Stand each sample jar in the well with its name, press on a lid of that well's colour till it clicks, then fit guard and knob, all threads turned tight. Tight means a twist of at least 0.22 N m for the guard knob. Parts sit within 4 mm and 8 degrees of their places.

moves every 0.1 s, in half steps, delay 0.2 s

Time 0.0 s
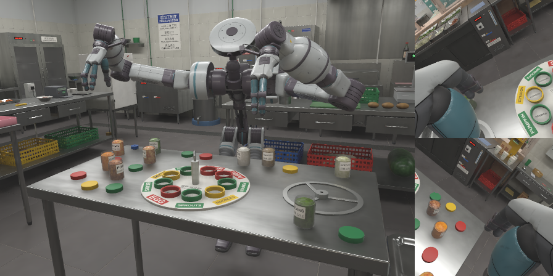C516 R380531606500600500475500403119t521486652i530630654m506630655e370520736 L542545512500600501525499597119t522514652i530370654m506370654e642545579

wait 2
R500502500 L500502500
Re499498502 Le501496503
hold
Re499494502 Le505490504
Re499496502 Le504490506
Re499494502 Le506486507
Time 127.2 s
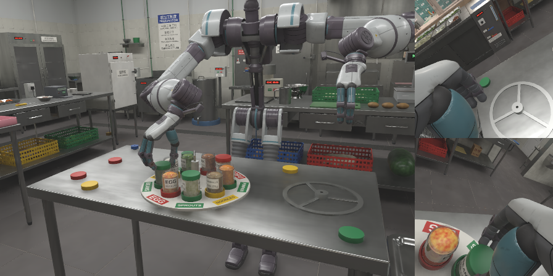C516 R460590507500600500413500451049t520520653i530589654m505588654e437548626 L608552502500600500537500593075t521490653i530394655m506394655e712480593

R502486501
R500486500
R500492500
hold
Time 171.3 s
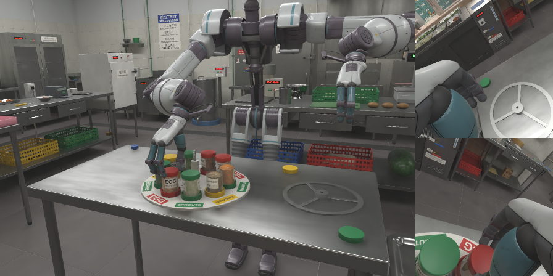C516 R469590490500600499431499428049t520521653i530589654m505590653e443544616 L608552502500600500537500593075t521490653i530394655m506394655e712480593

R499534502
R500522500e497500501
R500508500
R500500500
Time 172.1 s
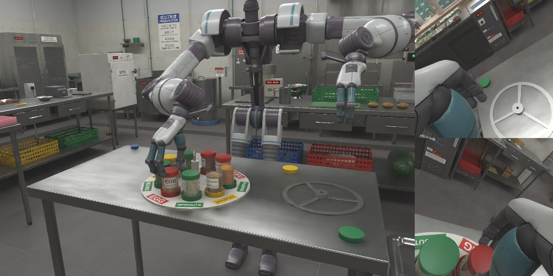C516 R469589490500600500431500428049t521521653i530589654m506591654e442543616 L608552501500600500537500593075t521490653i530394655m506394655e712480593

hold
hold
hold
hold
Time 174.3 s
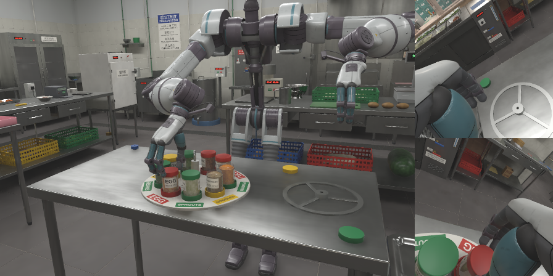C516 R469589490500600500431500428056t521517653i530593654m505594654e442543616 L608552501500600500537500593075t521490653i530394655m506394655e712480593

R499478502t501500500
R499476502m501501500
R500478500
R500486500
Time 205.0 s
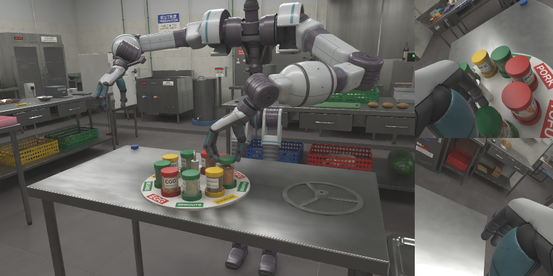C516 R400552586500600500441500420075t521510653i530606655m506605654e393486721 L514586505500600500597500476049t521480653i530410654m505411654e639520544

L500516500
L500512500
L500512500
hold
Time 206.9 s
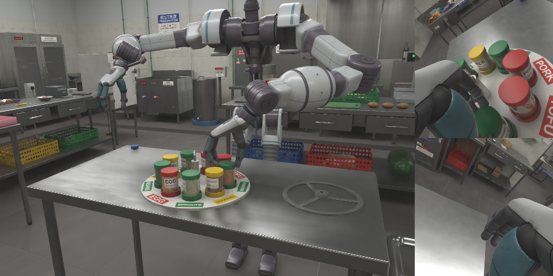C516 R400552586500600500441500420075t521510653i530606655m506605654e393486721 L514590505500600500597500476049t520480653i530410654m505412654e638522544

L500484500
hold
hold
hold
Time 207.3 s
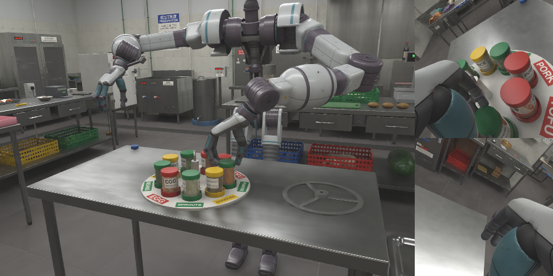C516 R400552586500600500441500420075t521510653i530606655m506605654e393486721 L514587505500600500597500476049t520480653i530410654m505411654e639521544

hold
hold
hold
L500510500t502481498i500512498m501506499
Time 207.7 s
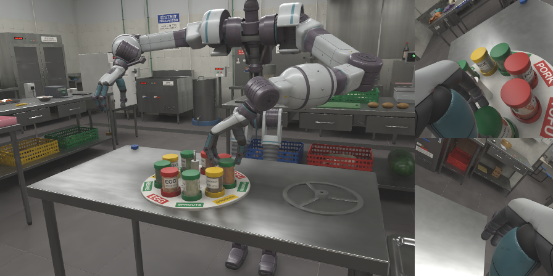C516 R400552585500600500441500420075t521510653i530606655m506605654e393486721 L514587505500600500597500476049t520480653i530410654m505411654e639521544

L500518500t501500500i500501500m500501500
L502516501t500501500i500499500m500499500
L500508500
L500504500t500499500i500499500m500499500
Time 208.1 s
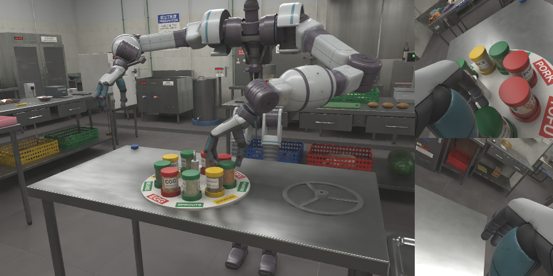C516 R400552586500600500441500420075t521510653i530606655m506605654e393486721 L514590505500600500597500476052t521482653i530409655m505411654e639522545

L500500500t500500499i500499500m500499500
L501496498t500504500i500495500m500494500
L500490500t500506500i500490500m500488500
L502476501t501505500i500492500
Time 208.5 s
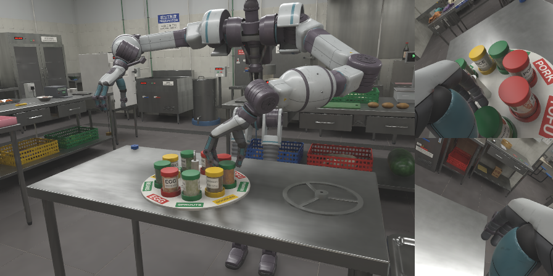C516 R400552586500600500441500420075t521510653i530606655m506605654e393486721 L514590505500600500597500476056t520483653i530406655m505408654e639522545

L507464499500498500500t501501500m501494500
L522460494500494500500t501498500
L540464489501488503500
L568476479501476503500e570478515
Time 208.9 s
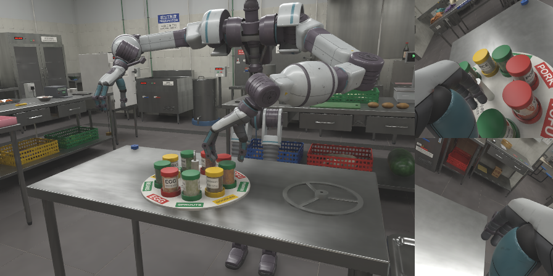C516 R399552586500600500441500420075t521510653i530606655m506605654e393486721 L515583504500600500597500478068t521487653i530399654m506398654e641519544

L591490471501468503500e587476524
L606502467502464501500e594478536
L610508467499464502500e591482541
L609516464499464502500e588484544
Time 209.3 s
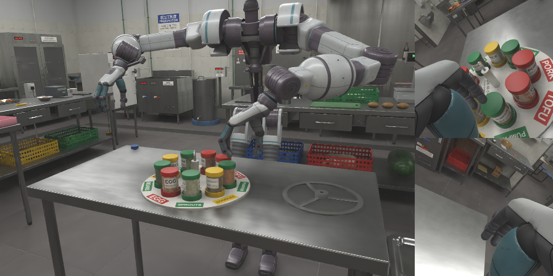C516 R400552585500600500441500420075t521510653i530606655m506605654e393486721 L533580499499600500600501498067t521485653i530399654m506398654e658514549

L608526466499464502500e579486545
L606528465500464500500e573484544
L606528465500464500500e566484544
L607534468500464500500e560486543
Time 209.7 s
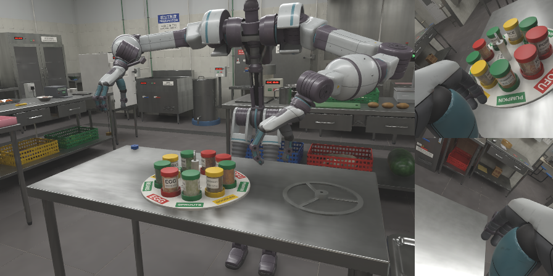C516 R400552586500600499441500420075t521510653i530606655m506605654e393486721 L556584491498600499597502525067t521485653i530399654m506398654e675511559

L606530467499464502500e556482541
L599532466499466502500
L591538471499468502500
L563534479497478501500
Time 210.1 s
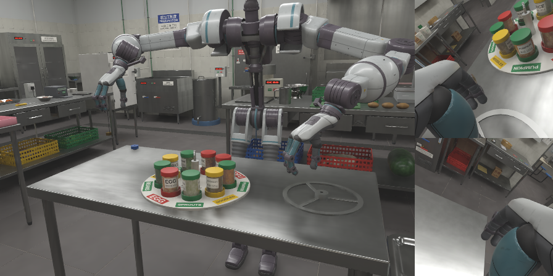C516 R400552586500600500441500420075t521510653i530606655m506605654e393486721 L578591484497600499587503549067t521485653i530399654m506398654e687508567

L538532488498488499500
L515522496498494499500
hold
L500500500
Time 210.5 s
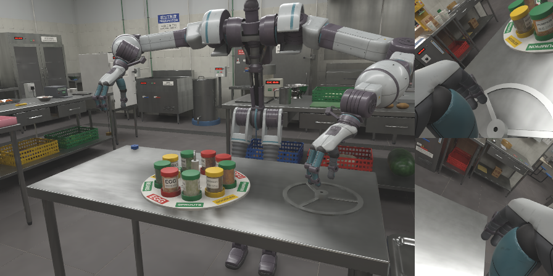C516 R400552586500600500441500420075t521510653i530606655m506605654e393486721 L588597481497600498581504559067t521485653i530399654m506398654e690508571

hold
L500502500t500498500i500502500m500502500
L499510502t500494500i500505500m500505500
L496522505t500491500i500509500m500508500
L495532507t500495500i500505500m500505500
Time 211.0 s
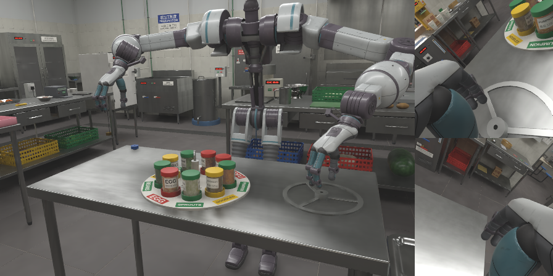C516 R400552586500600500441500420075t521510653i530606655m506605654e393486721 L588597481497600497580504559065t522485653i530399655m506399654e690508571

L496536505t500497500i500505500m500505500
L499536502t500497500i500504500m500505500
L500534500
L500524500t500497500
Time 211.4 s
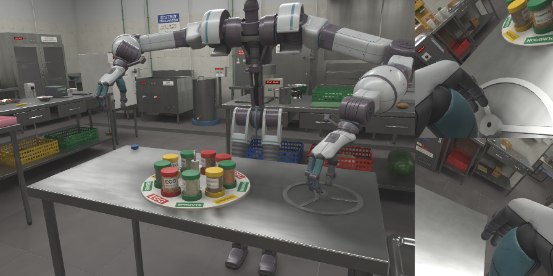C516 R400552586500600500441500420075t521510653i530606655m506605654e393486721 L587604482497600497580504559051t522478653i530407655m506406654e689511571

L500516500t500495500i500504500m500502500
Lt500501500i500501500m499500500
Lt500499500i500501500m500501500
Lt500501500i500499500m500499500
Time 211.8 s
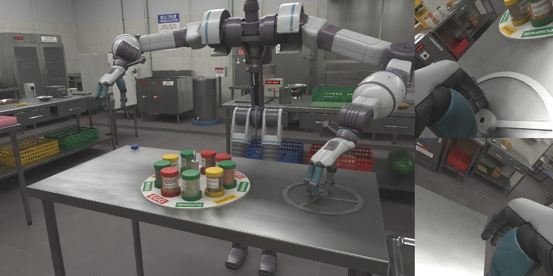C516 R400552586500600500441500420075t521510653i530606655m506605654e393486721 L587608482496600497580505559043t522474653i530411655m506410654e688513570

hold
Lt500499500i500501500m500501500
L502502501t500496500i500505500m500506500
L502500501t500492500i500509500m500509500
Lt500490500i500512500m500511500
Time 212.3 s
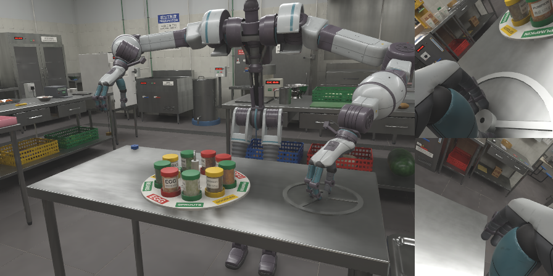C516 R400552586500600500441500420075t521510653i530606655m506605654e393486721 L587608482496600497580505559042t522474653i530411655m506412654e688513571

Lt500490500i500512500m499500500
Lt500496499i500503499m500501499
Lt501482495i500510496m500505497
Lt503470490i499518493m501511496
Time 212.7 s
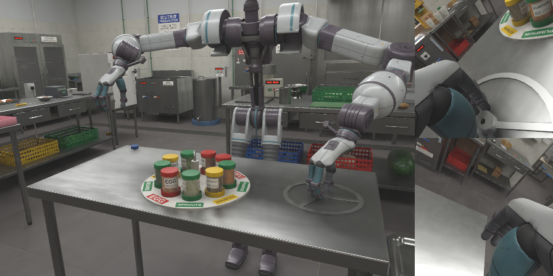C516 R400552586500600500441500420075t521510653i530606655m506605654e393486721 L587608482497600497580505559032t521469654i530418656m505416655e688513571

Lt503470490i499519493
Lt502477493i499515495m501508497
Lt503474492i499517495m501510497
Lt502479494i500513496m500508498
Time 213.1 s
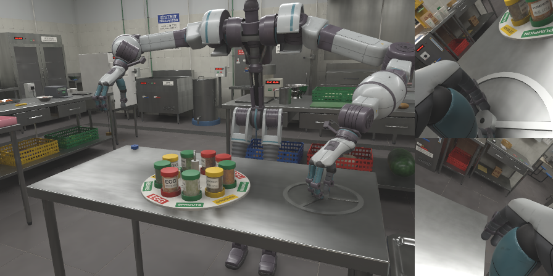C516 R400552586500600500441500420075t521510653i530606655m506605654e393486721 L587608482497600497580504559029t522467653i530418654m506417654e688513571

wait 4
L498498499
L497492501
L495478502
L488464503t502477493i499514496m501509497e504480495
L470448509500496500500t502474492i499516495
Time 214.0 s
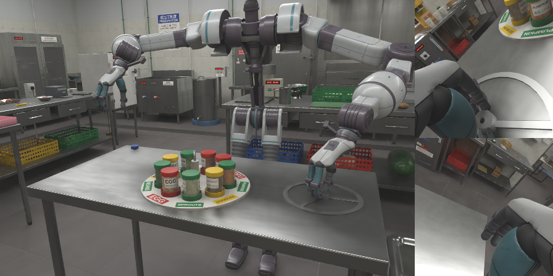C516 R400552585500600500441500420075t521510653i530606655m506605654e393486721 L587608482497600497581504559029t522467653i531419654m505417654e688512571

L452434514500492500500t503470490i499518494m501511496
L432428521502490501500t503469489i499519493
L423428523502490501500t503467488i498522493m501514495
L417432527501488498500
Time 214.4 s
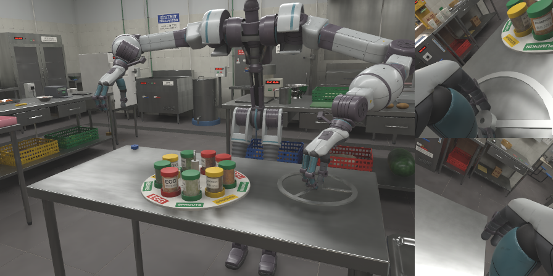C516 R400552585500600500441500420075t521510653i530606655m506605654e393486721 L579596484497600497578504562028t522467653i531419654m505417655e688509569

L415432525500488500500
L411436525500488500500
L409444529500488500500e451514466
L404454531500486500500e442518462
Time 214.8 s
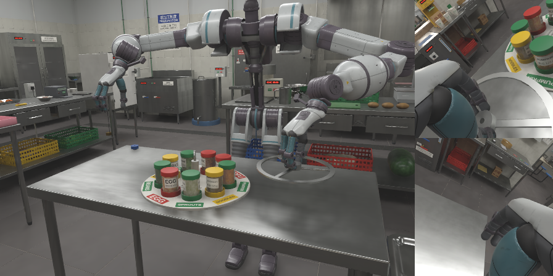C516 R400552585500600500441500420075t521510653i530606655m506605654e393486721 L562582489497600498572504569028t522466653i529419654m505418654e681512564

L400462531500486500500e434524461
L397472532500486500500e423530461
L398470530498486499500e417530460
L397472532500486500500e412528462
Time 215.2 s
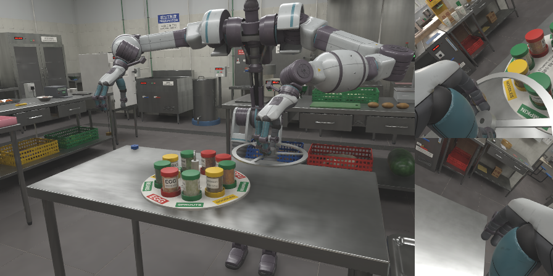C516 R400552586500600500441500420075t521510653i530606655m506605654e393486721 L542573496497600498565503576028t522466653i529419654m505418654e667517556

L396482534500484500500e404530465
L395486531500484500500e398528469
L395494531498486499500e394530474
L394500533498486499500e390530477
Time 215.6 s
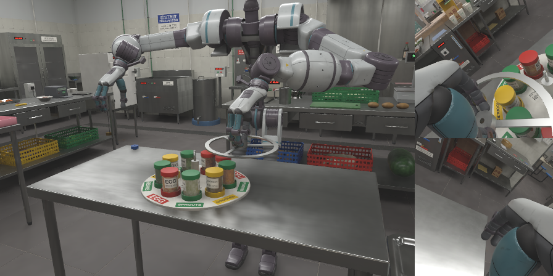C516 R400552585500600500441500420075t521510653i530606655m506605654e393486721 L520568502498600497556504583028t522466653i529419654m505418654e647523548

L395500531500484500500e389526481
L402502530500486500500e394522487
L415506525498488499500e407518495
L439516520498492499500e435516500
